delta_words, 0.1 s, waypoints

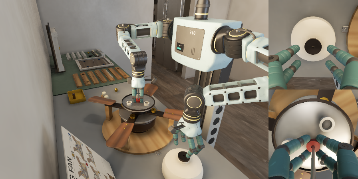R 16 460 787, 0 100 0, -7 0 -100, 11, tips 18 -13 131, 19 14 131, -19 13 131, -19 -13 131. L 196 505 496, 0 100 0, -42 0 91, 54, tips 19 35 131, 19 -35 131, -19 -35 131, -19 35 131. Base. Camera 631, 0 46 89, 100 1 0

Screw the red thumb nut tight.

R down 3 tipaway 0 close 9t500505500i500496500m500494500r500505500 L right 1 tipaway 1 close 1i500500500m500499499r500501500 B500500500
